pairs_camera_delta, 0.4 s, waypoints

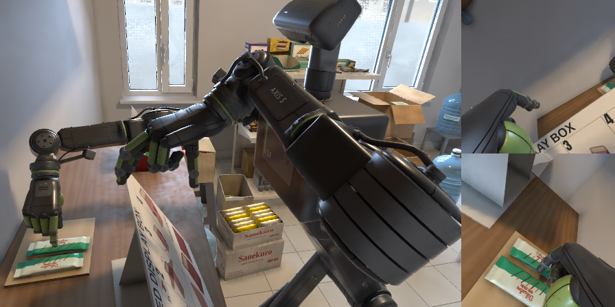R -428 196 814, -6 90 42, 28 42 -86, 36, tips 15 11 125, 15 81 125, 6 43 74, -10 40 66, -21 39 60. L -114 40 533, -30 90 31, 89 14 44, 96, tips 16 12 123, 23 -101 126, 6 -106 126, -10 -40 66, -21 -39 59. Base. Camera 597, 7 -91 -42

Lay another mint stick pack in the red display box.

R: position x=-2 y=+22 z=+10 rotation rx=+0.0 ry=-0.1 rz=+0.1 grip=-1 thumb thumb_x=+0 thumb_y=+1 thumb_z=+0 index index_x=+0 index_y=+0 index_z=+0 middle middle_x=+0 middle_y=+0 middle_z=+1 little little_x=+0 little_y=+0 little_z=+0 | L: position x=+0 y=+0 z=+0 thumb thumb_x=+0 thumb_y=-1 thumb_z=+1 index index_x=+0 index_y=-4 index_z=-2 middle middle_x=+0 middle_y=+0 middle_z=+0 ring ring_x=+0 ring_y=+0 ring_z=+0 little little_x=+0 little_y=+0 little_z=+0 | base forward=+0 left=+0 turn_left=+0.0
